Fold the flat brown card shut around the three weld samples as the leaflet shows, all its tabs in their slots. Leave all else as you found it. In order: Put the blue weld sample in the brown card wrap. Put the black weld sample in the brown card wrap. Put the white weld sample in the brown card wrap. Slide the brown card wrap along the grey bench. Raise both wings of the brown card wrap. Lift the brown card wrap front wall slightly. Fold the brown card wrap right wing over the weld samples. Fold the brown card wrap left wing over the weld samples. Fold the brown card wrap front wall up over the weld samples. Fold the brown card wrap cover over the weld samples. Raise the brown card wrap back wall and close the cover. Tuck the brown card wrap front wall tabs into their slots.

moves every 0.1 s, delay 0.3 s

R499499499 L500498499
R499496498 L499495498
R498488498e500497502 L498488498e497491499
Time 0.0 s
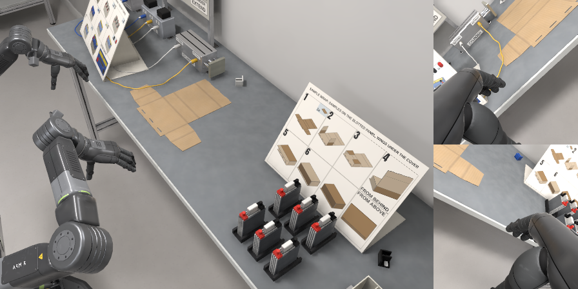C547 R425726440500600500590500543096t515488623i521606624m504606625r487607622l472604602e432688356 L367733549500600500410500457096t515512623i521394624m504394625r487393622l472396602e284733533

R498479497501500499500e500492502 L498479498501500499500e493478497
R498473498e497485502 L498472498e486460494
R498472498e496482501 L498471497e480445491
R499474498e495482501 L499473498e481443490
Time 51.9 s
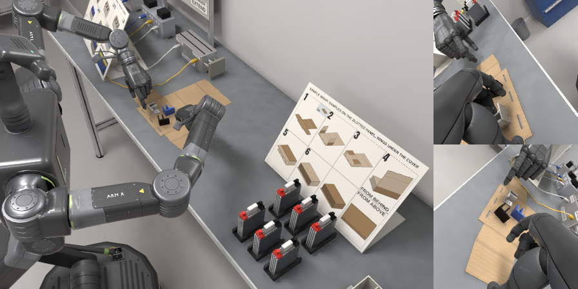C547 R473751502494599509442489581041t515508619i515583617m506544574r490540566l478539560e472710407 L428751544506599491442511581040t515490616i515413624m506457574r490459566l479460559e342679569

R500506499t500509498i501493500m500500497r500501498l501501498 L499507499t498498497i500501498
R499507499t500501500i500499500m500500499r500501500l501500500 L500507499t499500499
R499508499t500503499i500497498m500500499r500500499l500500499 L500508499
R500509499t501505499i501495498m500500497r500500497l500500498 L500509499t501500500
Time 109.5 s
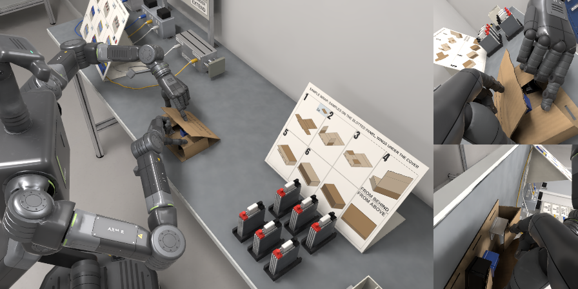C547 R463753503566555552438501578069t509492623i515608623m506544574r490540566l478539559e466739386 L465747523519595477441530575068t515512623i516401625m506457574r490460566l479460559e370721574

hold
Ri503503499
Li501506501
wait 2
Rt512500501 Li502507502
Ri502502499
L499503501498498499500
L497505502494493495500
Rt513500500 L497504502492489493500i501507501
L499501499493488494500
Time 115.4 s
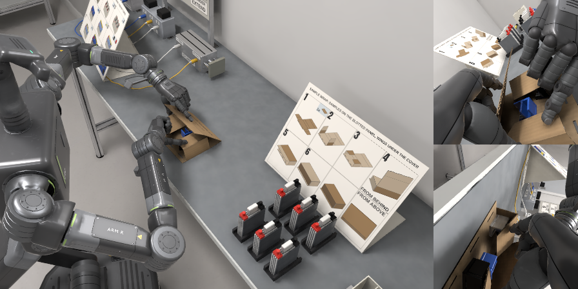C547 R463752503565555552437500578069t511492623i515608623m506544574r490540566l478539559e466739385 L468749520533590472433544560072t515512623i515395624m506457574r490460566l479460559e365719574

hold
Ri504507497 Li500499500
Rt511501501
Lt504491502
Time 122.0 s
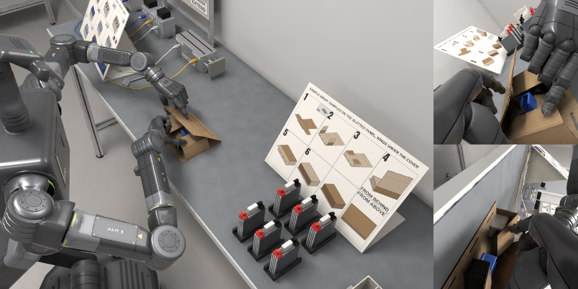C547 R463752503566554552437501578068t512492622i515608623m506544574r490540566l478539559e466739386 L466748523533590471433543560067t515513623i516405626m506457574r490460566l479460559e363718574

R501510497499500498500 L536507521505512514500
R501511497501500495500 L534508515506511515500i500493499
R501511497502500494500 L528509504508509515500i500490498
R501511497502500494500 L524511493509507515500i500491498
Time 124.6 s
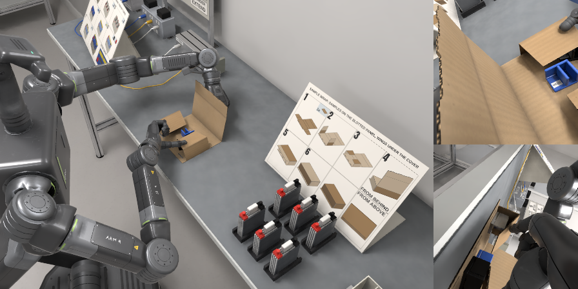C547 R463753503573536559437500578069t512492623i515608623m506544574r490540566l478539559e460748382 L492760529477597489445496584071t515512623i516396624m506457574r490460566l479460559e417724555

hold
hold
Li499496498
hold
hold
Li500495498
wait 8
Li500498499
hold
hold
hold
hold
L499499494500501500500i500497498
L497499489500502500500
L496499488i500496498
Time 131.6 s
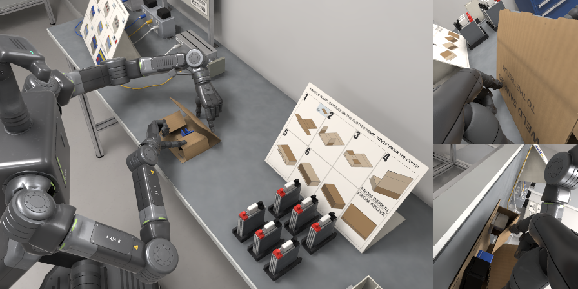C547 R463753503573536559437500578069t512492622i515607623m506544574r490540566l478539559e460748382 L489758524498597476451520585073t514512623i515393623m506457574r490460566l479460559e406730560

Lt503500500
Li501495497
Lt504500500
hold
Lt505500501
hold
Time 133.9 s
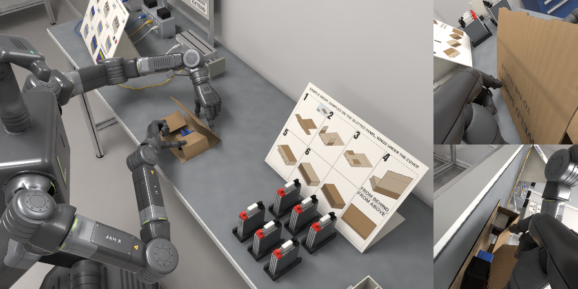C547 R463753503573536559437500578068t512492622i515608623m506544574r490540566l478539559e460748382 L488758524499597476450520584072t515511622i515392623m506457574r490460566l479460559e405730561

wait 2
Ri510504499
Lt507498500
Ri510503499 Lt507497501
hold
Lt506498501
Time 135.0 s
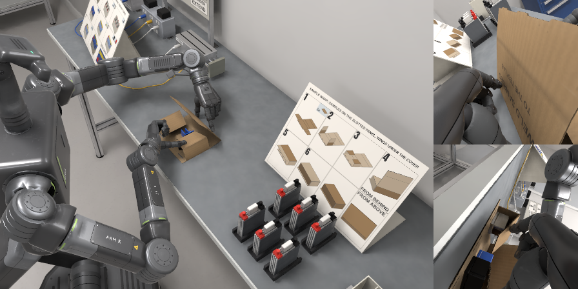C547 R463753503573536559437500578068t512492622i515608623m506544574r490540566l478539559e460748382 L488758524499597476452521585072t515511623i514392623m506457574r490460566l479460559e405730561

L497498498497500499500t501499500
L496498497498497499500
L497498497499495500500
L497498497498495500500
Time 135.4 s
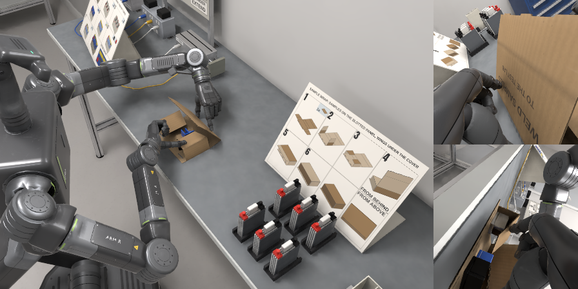C547 R463753503573536559437500578069t512492623i515607623m506544574r490540566l478539559e460748382 L488757523498595470457527586070t517509622i515394623m506457574r490460566l479460559e407731559

L497496498496496498500i502495498
L497493499492497496500i501495498
L495490500489499494500
L494488500488502494500i500497499
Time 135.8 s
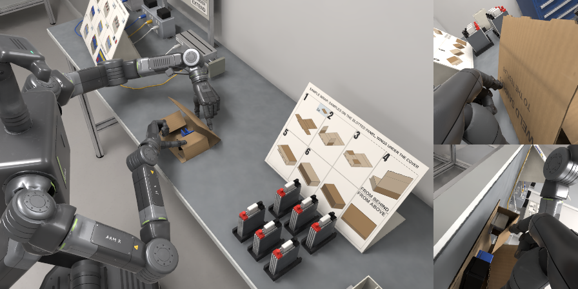C547 R463753503573536559437500578069t512492623i515607623m506544574r490540566l478539559e460748382 L487756523502594467453530583069t512510622i516394624m506457574r490460566l479460559e403732561

L492487499489505493500i499500500
L490487497491508493500i499502501
Rt509500500 L488488493497510494500
L487490490502510495500
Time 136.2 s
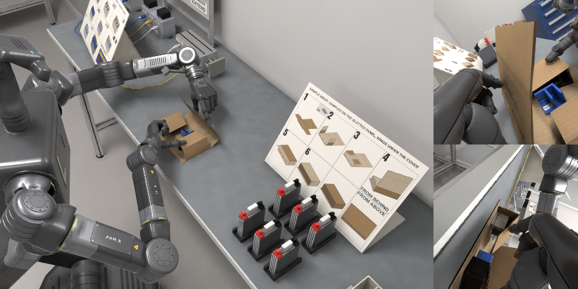C547 R463753503573536559437500578068t512492623i515607623m506544574r490540566l478539559e460748382 L486751523509588454459546579071t512510622i516392623m506457574r490460566l479460559e400735561

L487492489506509495500t508499501e497494505
Rt509499500 L487494489506508495500e495494505
Rt509499500 L490496492504505497500
Rt508499500 L495498496501502499500
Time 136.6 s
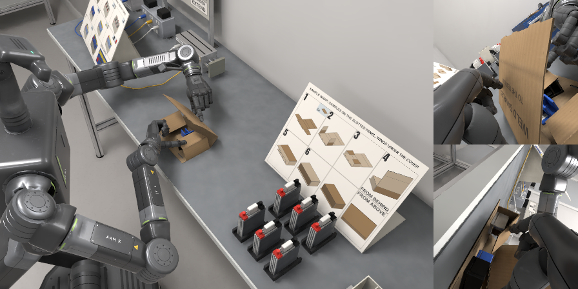C547 R463753503573536559437500578068t512492623i515608623m506544574r490540566l478539559e460748382 L481747521510588453474548584069t512510622i516394624m506457574r490460566l479460559e399734562

hold
L500500499500500500500
hold
hold
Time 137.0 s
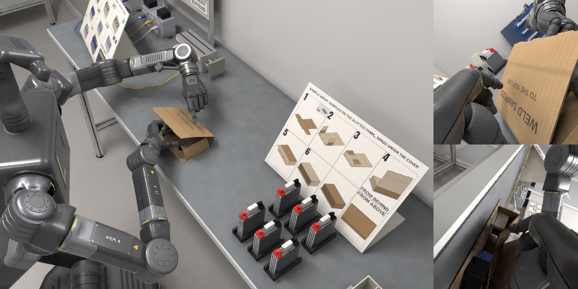C547 R463753503573536559437500578068t512492623i515608623m506544574r490540566l478539559e460748382 L479747519511589456480545587069t516509623i516394624m506457574r490460566l479460559e398733563

hold
Lt503499500
hold
hold
Lt503500500
hold
hold
hold
hold
hold
Ri509503499
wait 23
Ri510504498
hold
hold
hold
hold
hold
Rt509499500
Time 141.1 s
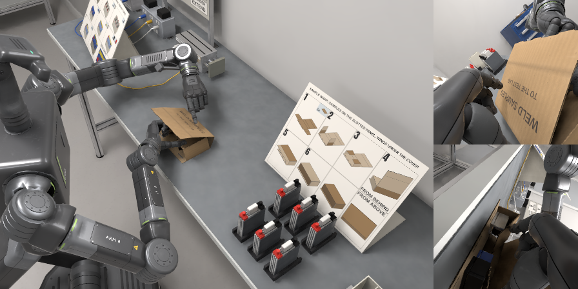C547 R463753503573536559437500578069t512492622i515608623m506544574r490540566l478539559e460748382 L479747519511589456480545587069t516509622i516394624m506457574r490460566l479460559e398733563

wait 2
Ri510503499
hold
L496498496500501500500
L491497493501503500500
L487497490501505501500
L486497490501506501500
L488496491502508501500
L492494493505509501500
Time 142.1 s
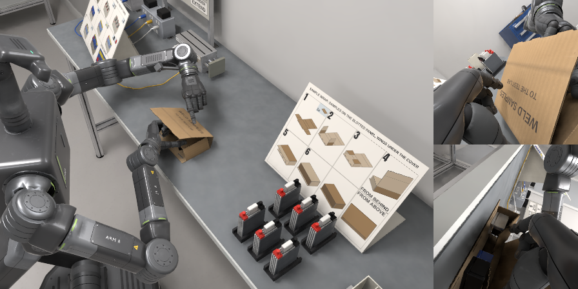C547 R463753503573536559437500578069t512492622i515608623m506544574r490540566l478539559e460748382 L477746518510590457483544588069t516509622i516394624m506457574r490460566l479460559e398733563

L497493492507505501500
R502509498 L500493490507499501500
L502495490506495501500
L503497491504495501500
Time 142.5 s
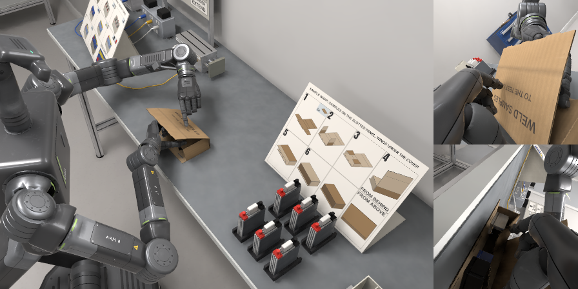C547 R463753503573536559437500578069t512492622i515607623m506544574r490540566l478539559e460748382 L472745515504592460493540591070t513510622i516394624m506457574r490460566l479460559e400732563

hold
L501499497498499500500
L500500499496501499500
L500502499495501499500
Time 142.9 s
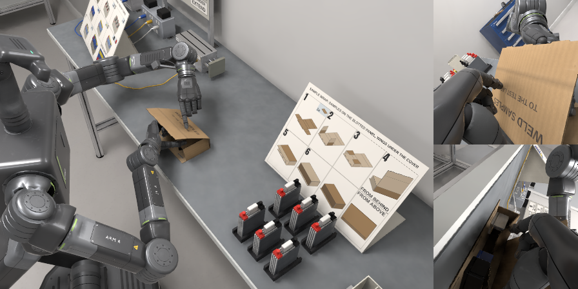C547 R463753503573536559437500578069t512492622i515607623m506544574r490540566l478539559e460748382 L473744512504595468488533594071t514512622i516394624m506457574r490460566l479460559e401730563

L500503499495500500500
L500504499495500500500
Ri510504498 L500505499
L500506498497500501500
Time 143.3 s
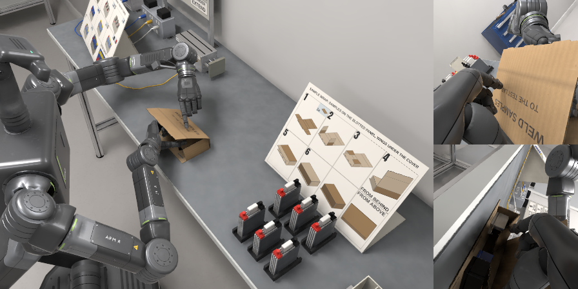C547 R463753503573536559437500578069t512492622i515607623m506544574r490540566l478539559e460748382 L473743512505593463490537592071t515511622i516394624m506457574r490460566l479460559e400731563

Ri509504498
hold
hold
hold
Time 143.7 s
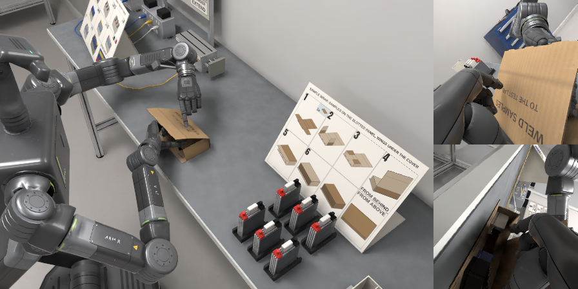C547 R463753503573536559437500578069t512492622i515608623m506544574r490540566l478539559e460748382 L473743513505592461490539592071t515511622i516394624m506457574r490460566l479460559e400732562

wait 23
Rt510499501
hold
hold
L500506498496500500500
Ri510504499 L499507499494500500500
L498508499
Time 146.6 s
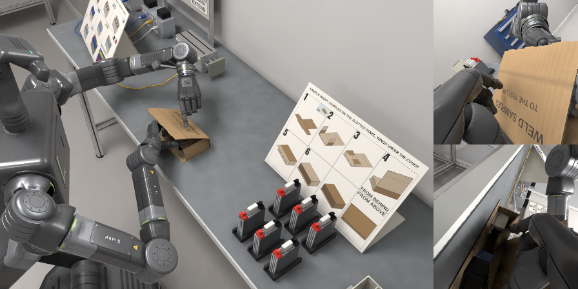C547 R463753503573536559437500578068t512492623i515608623m506544574r490540566l478539559e460748382 L473743513505592462490539592071t515511622i516394624m506457574r490460566l479460559e400732562

Rt509499500
R501503498498501501500
R500496498498502502500i510503499
R496493495i508502499 L500509497497500501500
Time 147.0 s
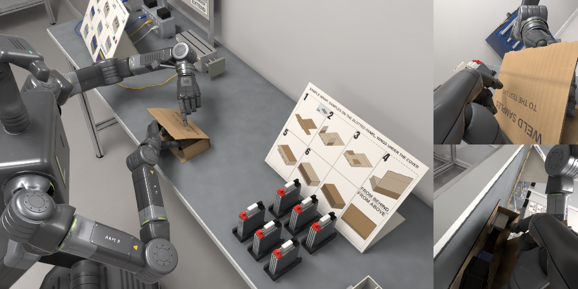C547 R463753503573535559437500578068t512493623i515608623m506544574r490540566l478539559e460748382 L473743513506591459491541591070t513510622i516394624m506457574r490460566l479460559e400732563

R489493490499501500500i507501499 L500509496498501501500
R480495483t503499499 L499510495500502501500
R472497477500500500500i501504498 L499510495501502501500
R468497476498500502500t498499500i495502499 L498510495502502501500
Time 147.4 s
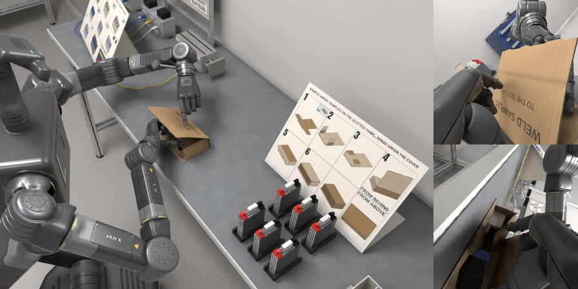C547 R461750501573537557439500579068t519492623i523606624m506544574r490540566l478539559e460748382 L473743513505592460492540591069t514509622i516394624m506457574r490460566l479460559e400732563

R469495479497500504500t498497501i493500500 L498511495503503501500
R476492486495500507500t497496500i493500499 L498512494505504501500
R485489493493500509500t497498500i495500500 L498513494507504502500
R493486499493500509500t497499500 L498513494508504502500
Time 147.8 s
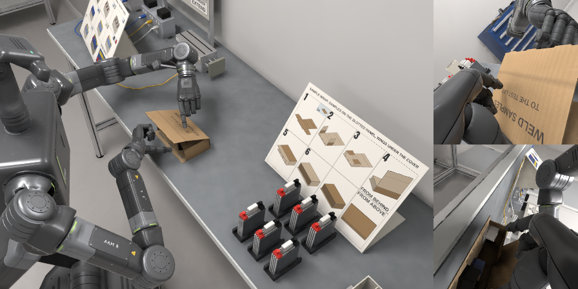C547 R449749492572540556439500579069t519490623i521605624m506544574r490540566l478539559e458751379 L472744512503594467495533594069t514509622i516394624m506457574r490460566l479460559e402731562

R497486502494500508500 L498513494508503501500
R501490504496500506500 L498513495508502500500
R503492506 L498513495509502500500
R506497507 L499513496508501501500
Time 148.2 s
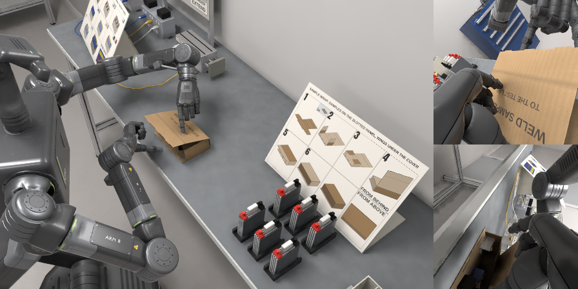C547 R444745490567553552439500579072t516488623i516605624m506544574r490540566l478539559e461746384 L472746511501598481500519598070t515510622i516394624m506457574r490460566l479460559e405729561

R508500507 L499513496508500501500e502497500
R507503505 L500510498507502501500
R505503503 L500506500506505500500
R504504502 L500502501505507500500
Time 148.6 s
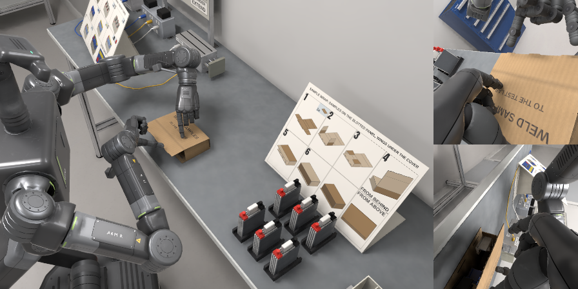C547 R446743493565556551439500579072t516488623i516605624m506544574r490540566l478539559e463744387 L471749510501600496502504600070t515510622i515394624m506457574r490460566l479460559e408727561

R503503502 L500501502506507500500
R501502500 L500502503504509500500t499501501i502504502
L500503505500511500500t497503501
L499505507497512501500t497503500i503507503
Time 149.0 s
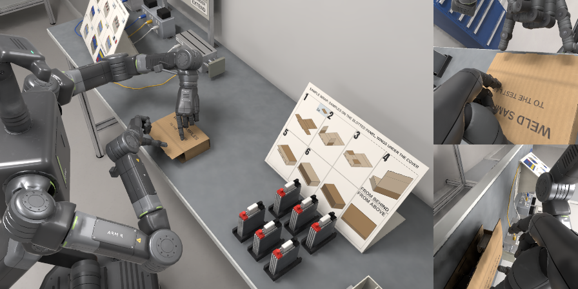C547 R448745495565556551439500579072t516488623i516605624m506544574r490540566l478539559e463744387 L472749511501600505510495599070t519509623i513390622m506457574r490460566l479460559e411724559

L499505507496511502500i504508504
L499507505493506502500t499501500
L499508501491498503500i504509504
L499508501493496502500
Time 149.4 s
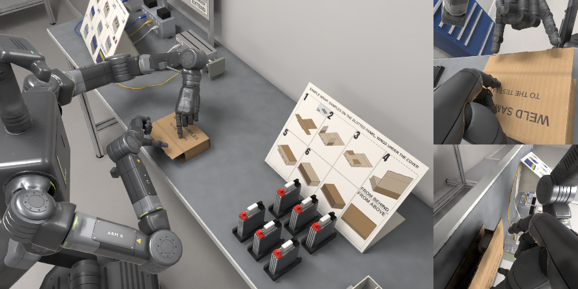C547 R448745495565556551439500579072t516488623i516605624m506544574r490540566l478539559e463744387 L472749513501600500525500597073t516512623i514390622m506457574r490460566l479460559e413725558

L500505500498498501500i503508503
L500504500i502508503
R500499499
Li501508503
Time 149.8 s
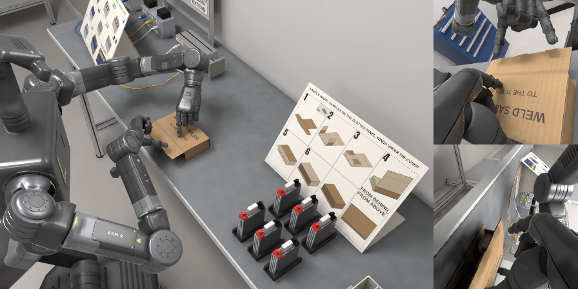C547 R448745495565556551439500579072t516488623i516605624m506544574r490540566l478539559e463744387 L472751513498599489523511597073t515513623i516393623m506457574r490460566l479460559e411727558

hold
hold
Li500508503
hold
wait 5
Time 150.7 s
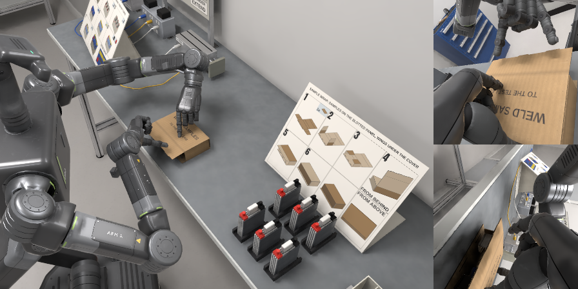C547 R448745495565556551439500579072t516488623i516605624m506544574r490540566l478539559e463744387 L472751513498599489523512597071t515512623i515396624m506457574r490460566l479460559e412727558

Li500508502
hold
hold
hold
Li501506502
hold
Li501505502
hold
hold
Li500506502
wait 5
Li501507502
hold
hold
hold
Li501509503
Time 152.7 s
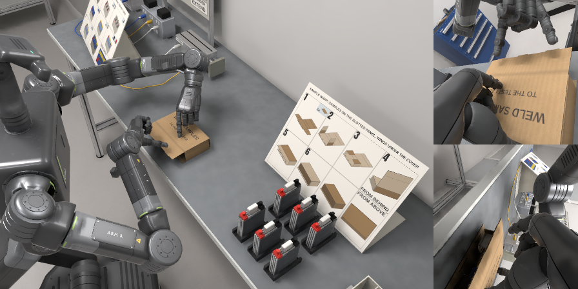C547 R448745495565556551439500579072t516488623i516605624m506544574r490540566l478539559e463744387 L472751513498599489523512597073t515512623i515393623m506457574r490460566l479460559e412727558

hold
hold
hold
hold
Li500510503
hold
hold
hold
hold
Li501510503
hold
hold
hold
hold
hold
Li501511503
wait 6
Li501511503
Li501512503
Li501513503
Li501514503
hold
hold
R501509501500501500500 L500503501501497500500
R502518502 L500503500500495500500
R502521502 L500503499
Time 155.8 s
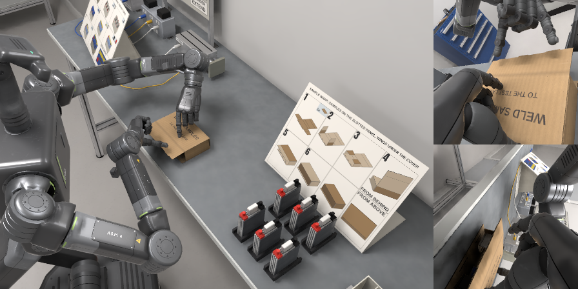C547 R448745495565556551439500579072t516488623i516605624m506544574r490540566l478539559e463744387 L472751513498599489523512597072t515512623i515395624m506457574r490460566l479460559e412727558

R501516501 Li500512503
R502515501 L500502500500499500500
R504515502 L500501501498500501500
R506514503i501501500 L500500503496501501500i499510502
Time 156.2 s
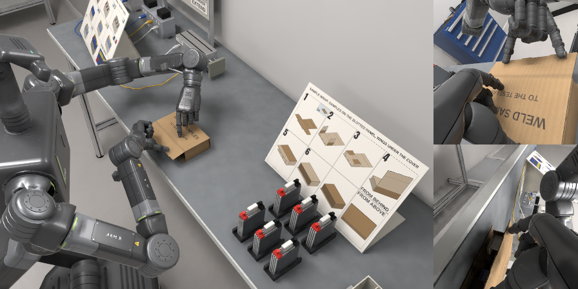C547 R449752496566556550439500579072t515487623i515605624m506544574r490540566l478539559e460748385 L471751512498599487519514597070t515513623i516398625m506457574r490460566l479460559e410728558

R507512503 L499498503494501501500
R505508502 L499498502495501501500
Rt504501500 Li500502500
Ri501499500 Li500492498
